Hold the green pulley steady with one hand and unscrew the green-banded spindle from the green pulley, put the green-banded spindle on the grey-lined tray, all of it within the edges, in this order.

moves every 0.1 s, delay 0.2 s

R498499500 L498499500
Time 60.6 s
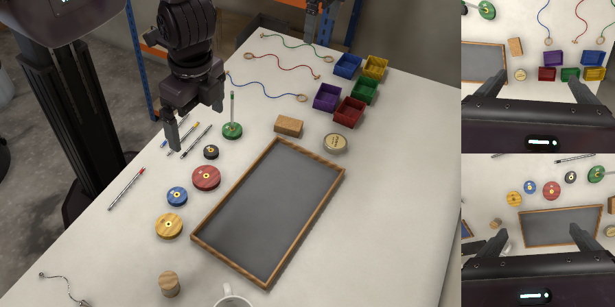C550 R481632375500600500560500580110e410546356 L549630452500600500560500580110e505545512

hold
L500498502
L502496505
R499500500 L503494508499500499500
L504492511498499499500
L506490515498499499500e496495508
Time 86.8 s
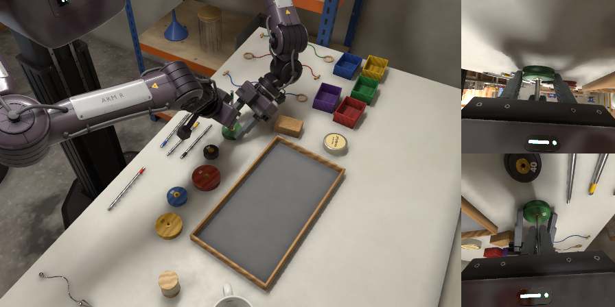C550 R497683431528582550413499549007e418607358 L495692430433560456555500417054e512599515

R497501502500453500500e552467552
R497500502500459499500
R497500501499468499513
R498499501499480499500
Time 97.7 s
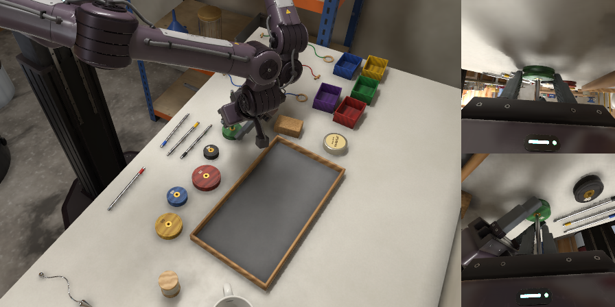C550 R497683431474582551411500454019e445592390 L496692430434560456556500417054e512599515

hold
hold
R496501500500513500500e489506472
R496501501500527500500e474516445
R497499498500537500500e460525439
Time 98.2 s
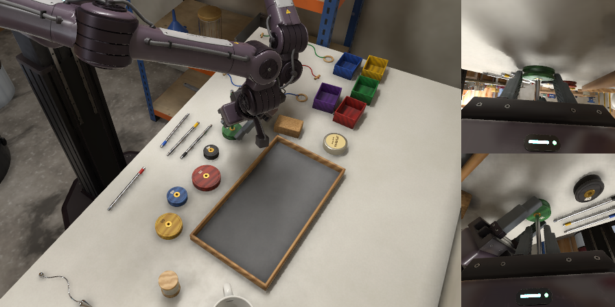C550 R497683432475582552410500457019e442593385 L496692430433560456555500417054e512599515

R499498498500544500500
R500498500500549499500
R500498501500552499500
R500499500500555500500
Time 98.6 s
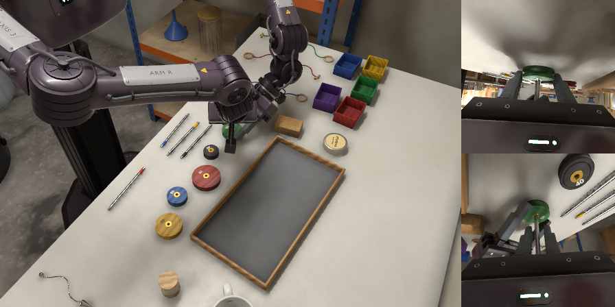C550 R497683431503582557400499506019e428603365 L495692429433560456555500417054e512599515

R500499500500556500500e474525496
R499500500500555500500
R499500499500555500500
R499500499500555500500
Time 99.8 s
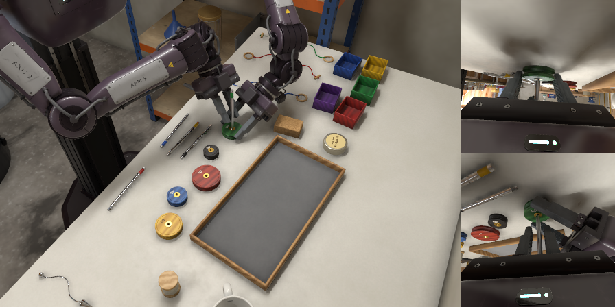C550 R497683431533583454582500558019e414643401 L495692430433560456555500417054e512599514

hold
hold
R499500500500500500500
R499500500500493500500
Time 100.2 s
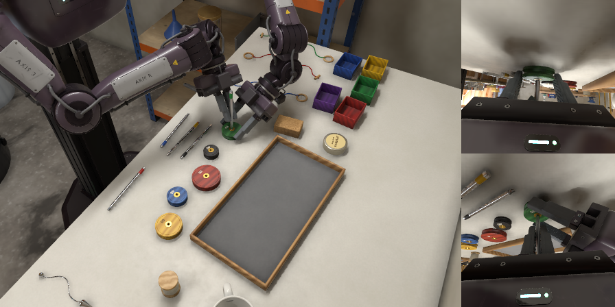C550 R497683431531582452584500554007e414643401 L495692430433560456555500417054e512599514

R499500500500482500500
R499500499500469500500
R500500499500459500500
R500499500500454500500
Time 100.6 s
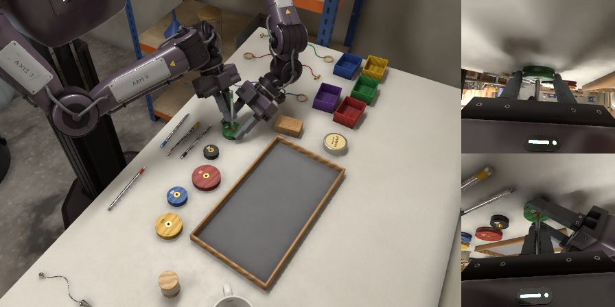C550 R497683431540582459572500570007e412643393 L495692430433560456556500417054e512599515

R499500500500452500500
R499500500499452500500
R498500500499452500500
R498500500500452500500
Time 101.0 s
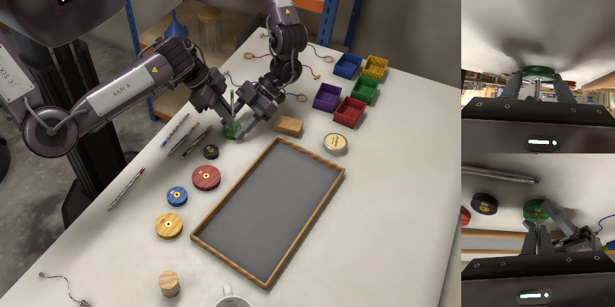C550 R497683431557582496509499600007e412626366 L496692430434560455556500417054e512599515

R498500501499452500500
R499500501499452500500
R499500501500452500500
R499500501500452499500e531474509
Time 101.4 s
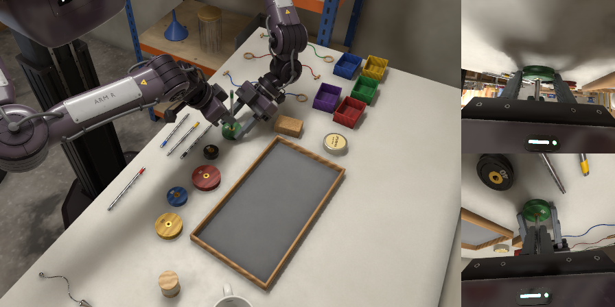C550 R497683431548582531447499585007e410617356 L495692430433560456556500417054e512599515

R499500501499452499500
R498501501499453499500
R497501501499454500500
R497501501499459500500
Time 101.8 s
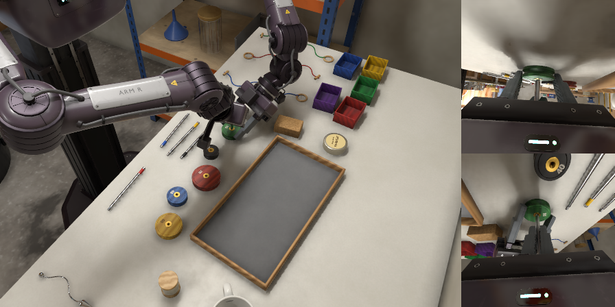C550 R497683431509582557401499517007e427602364 L495692430433560456556500417054e512599515

R498501501499467499500
R498500501499478499513
R498499500499488499500
R498499500
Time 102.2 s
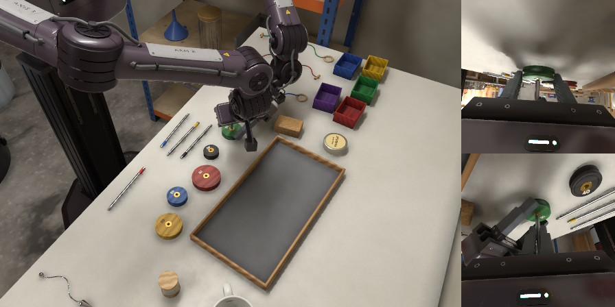C550 R497682431477581553408499461006e443593387 L495692430433560456555500417054e512599515

hold
hold
hold
hold
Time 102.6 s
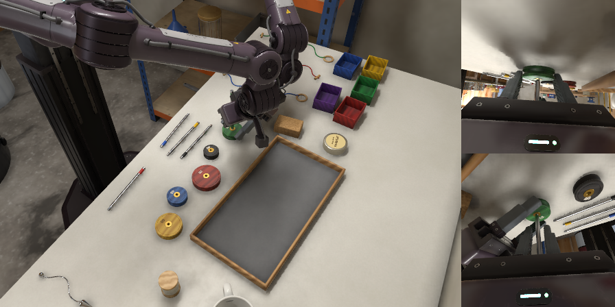C550 R497682431474582551411500455020e444592390 L496692430434560456555500417054e512599515

hold
hold
hold
R496501500500512500500e489506474
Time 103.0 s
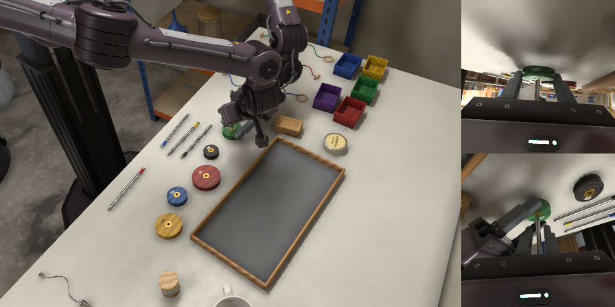C550 R497682431474582551411500455020e444592390 L495692430433560456555500417054e512599515

R496502501500527500500
R497500499500537500500
R499498498500543499500
R500497499500548499500e449532457
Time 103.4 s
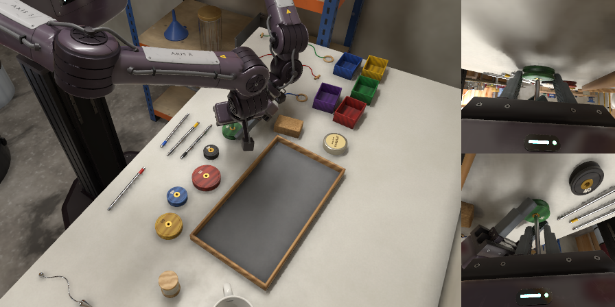C550 R497683432488582556402499481020e439596377 L496692430433560456555500417054e512599515

R500498501500553500500
R500498501500555500500
R500499500500555499500
R500500500500555499500e488524507
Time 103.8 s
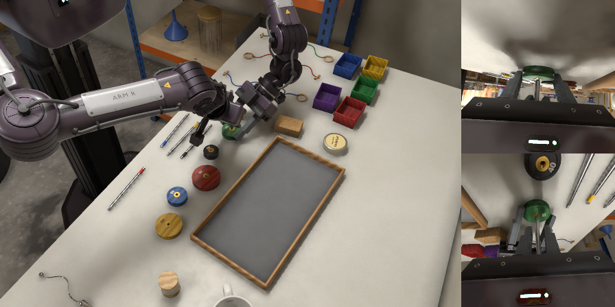C550 R497683431535582544422500563020e413614357 L495692430434560456555500417054e512599515

R499500499500555500500
R499500500500555500500
R499500501500556500500
R500499501499555500500
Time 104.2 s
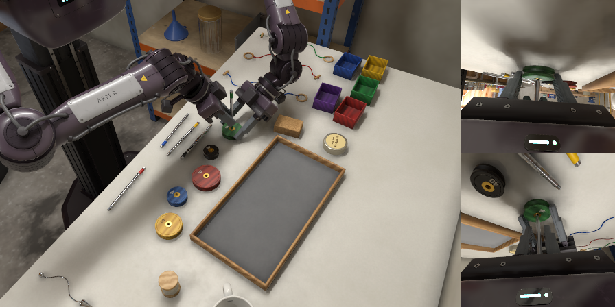C550 R497683431557582503496499600020e411627365 L495692430433560456555500417054e512599515

R499500500499555500500
R497501501499549501500
R497500501499538501480
R498499500499523500500
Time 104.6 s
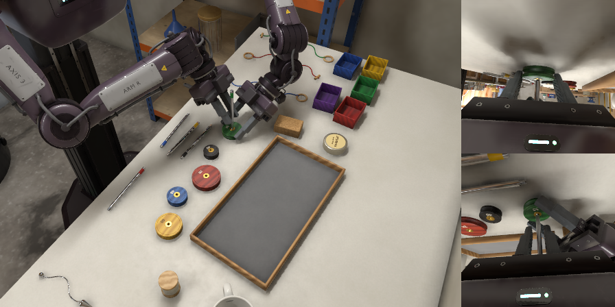C550 R497683431540583461571499571020e412644396 L495692430433560456555500417054e512599515

R498499500499509500500
hold
R499500501
hold
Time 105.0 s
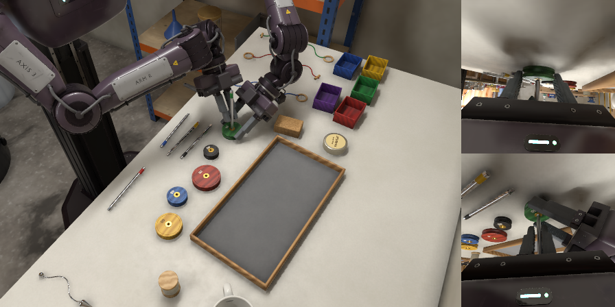C550 R497682431531582452584500554007e414644402 L495692430433560456555500417054e512599515

hold
R499500500500492500500
R499499500500482500500
R499499500500470500500
R500499500500459500500
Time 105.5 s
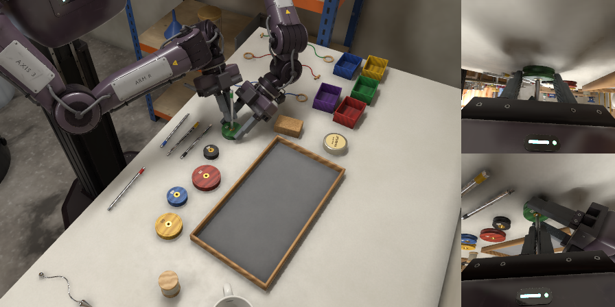C550 R497683431534582454581499558006e414644400 L495692430433560456555500417054e512599515

R499499500499453500500
R498499500499452500500
R498500500499452501500
R498500501499452501500
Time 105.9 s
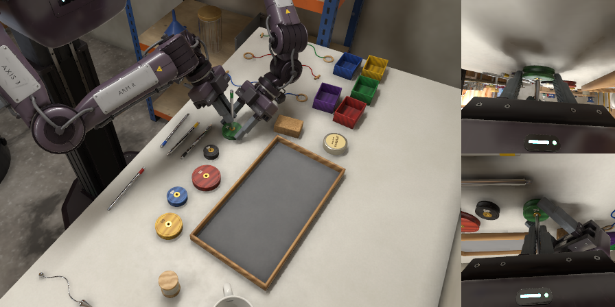C550 R497683431556582485527499596007e412632372 L495692430434560455556500417054e512599515

R498500501500451500500e494465468
R498500501500451500500
R498500501499452500500
R498500500499452500500
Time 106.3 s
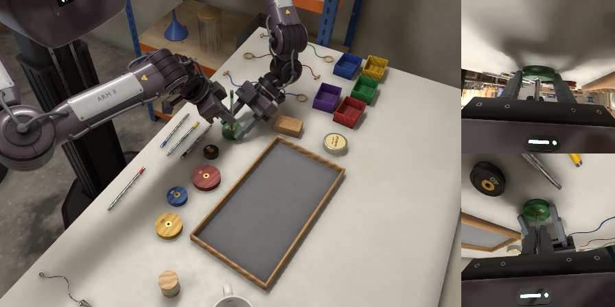C550 R497683431551582526455499589007e410616356 L495692430434560456556500417054e512599515

R498500500500452500500
R498500500500452500500e540471520
R498500501499452499500
R497501501499452500500
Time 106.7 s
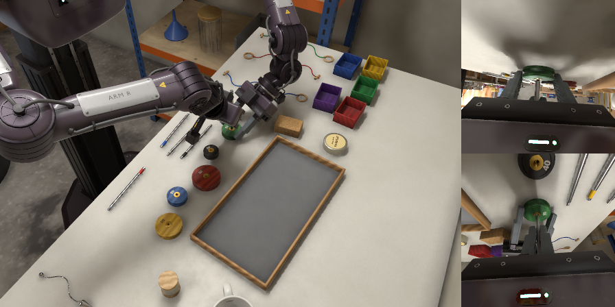C550 R497682431519582555406499535007e422605360 L495692430433560456556501417054e512599515

R497501501499458500500
R497500500499468500513
R498499500499479500500
R498499500499490499500
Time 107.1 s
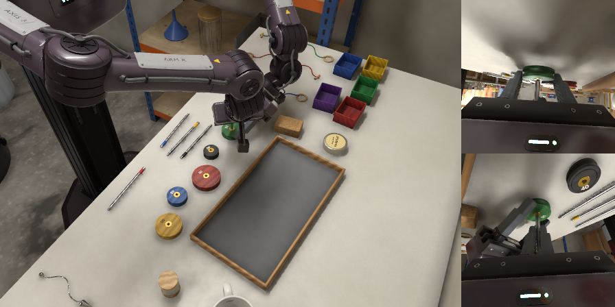C550 R497682431481581555405500468006e442593383 L495692430433560456555500417054e512599515

R498499500499496499500
R497499499
hold
hold
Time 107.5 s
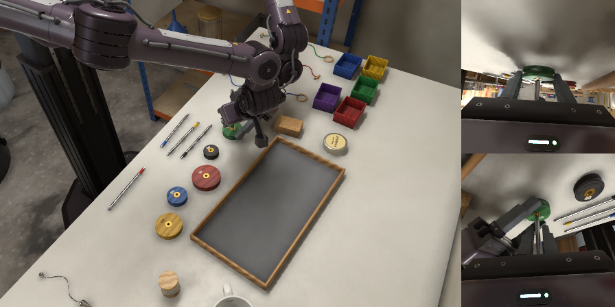C550 R497682431474582551411500454019e444592390 L496692430434560456556500417054e512599515

hold
hold
hold
R496501500500513500500
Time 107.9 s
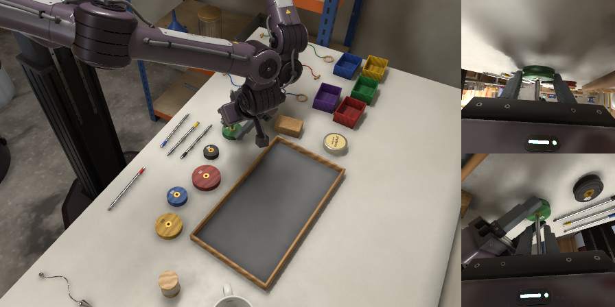C550 R497682431474582551411500454019e444592390 L496692430433560456555500417054e512599515

R496501501500527500500e474517447
R497500499500537500500e461525440
R498499499500543500500
R500498499500549499500
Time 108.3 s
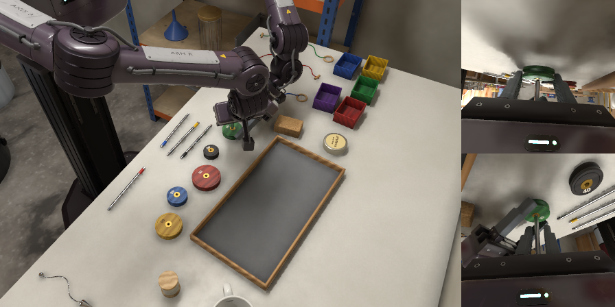C550 R497683432493582557401499488019e434599371 L496692430433560456555500417054e512599515

R500497500500553499500e453531470
R500498501501555500500
R500499501501555500500
R499500500500555500500e489525508
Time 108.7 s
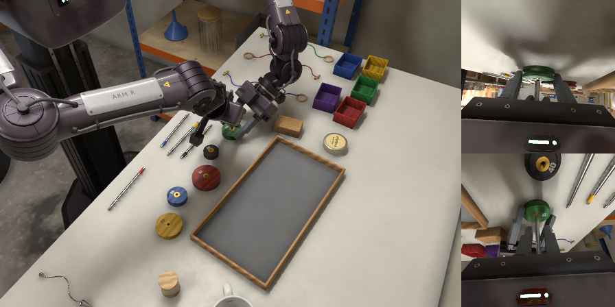C550 R497682431536582545422500563019e413613356 L495692430434560456555500417054e512599515

R499500499499555500500
R499500500499555500500
R500500501499555500500
R501499501499555499500
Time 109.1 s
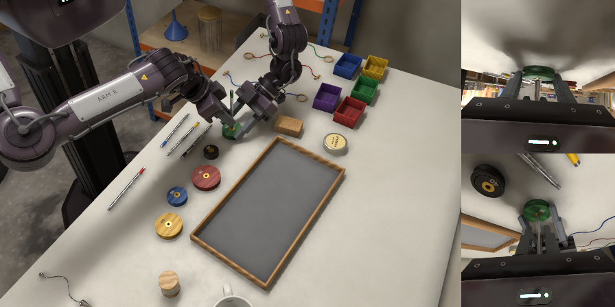C550 R497682431557582503497499600019e412626365 L495692430433560456555500417054e512599515

R499499501499555499500
R496501500499549501500
R496501501499538501480
R498500501499523500500
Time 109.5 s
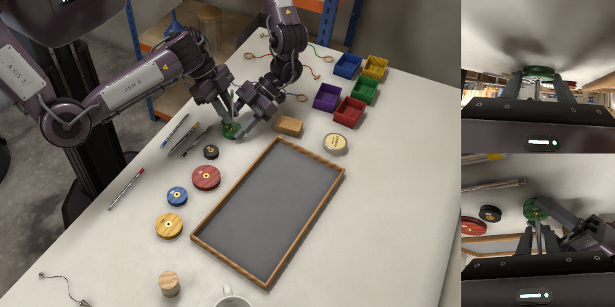C550 R497682431544582464564499577019e412642390 L496692430433560456555500417054e512599515

R499499500499509500500
hold
hold
hold
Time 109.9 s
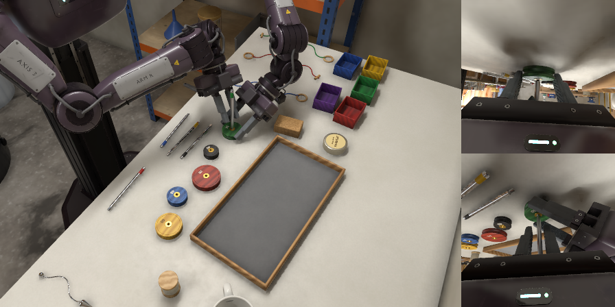C550 R497682431531582452584500554010e415644402 L495692430433560456555500417054e512599515

hold
R499500500500493500500
R498500500500482500500
R499499500500469500500
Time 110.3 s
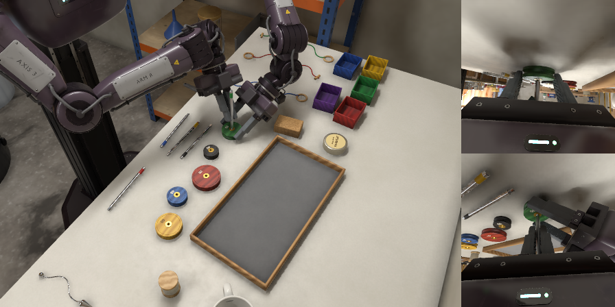C550 R497682431533582453582500558007e414644401 L495692430433560456555500417054e512599515

R499499500500459500500
R499499500500454500500
R499499500500453501500e505455431
R499500500500452501500
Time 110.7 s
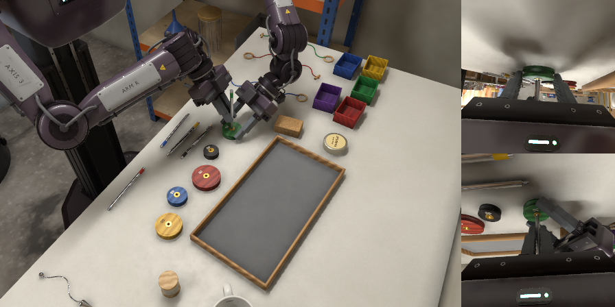C550 R497682431554582480536499593007e412637379 L495692430434560455556500417054e512599515

R498500500499452500500
R498500501499452500500
R498500501500452500500
R499500501500452500500
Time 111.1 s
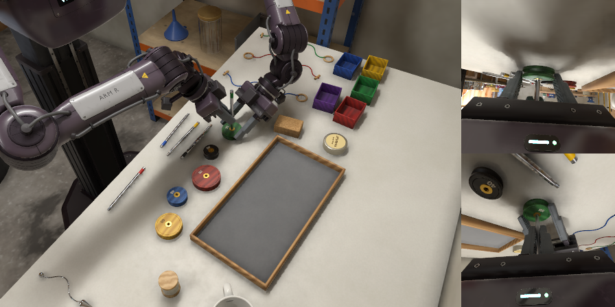C550 R497682431555582516472500596007e411622361 L495692430433560456556500417054e512599515

R499500500499452500500e520475500
R499500501499452500500
R498500501500453500500
R498500501500453500500
